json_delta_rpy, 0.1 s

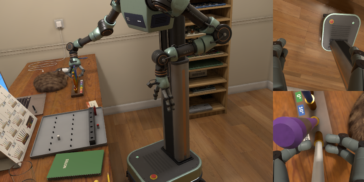R 375 -553 795, 14 48 -87, 90 -42 -9, 25, tips 0 -22 130, 12 20 131, -12 20 131. L 129 260 841, 0 0 -100, 0 -100 0, 126, tips 0 75 145, 12 -74 147, -12 -74 147. Base. Camera 727 1272 1429, -38 -83 -40, -89 45 -9

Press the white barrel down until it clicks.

{"right": {"position": {"x": 0.9, "y": 0.9, "z": -1.3}}}
